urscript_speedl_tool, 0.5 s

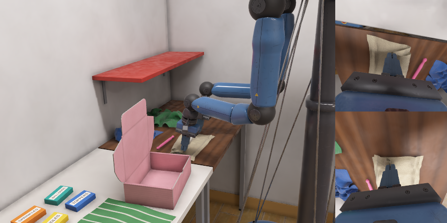R 134 602 1540, -18 98 9, 89 20 -41, 2. L 48 602 1322, -18 98 8, -89 -20 42, 2. Base. Camera 642, -1 31 95, 100 5 0

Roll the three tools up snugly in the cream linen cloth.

speedl(in_tool([0.000, 0.023, 0.045, -0.09, 0.00, 0.00]), a=5) # right
rq_move(255) # right
speedl(in_tool([-0.001, -0.022, 0.046, 0.11, 0.00, 0.00]), a=5) # left
rq_move(255) # left
set_base([0.000, 0.000, 0.000])
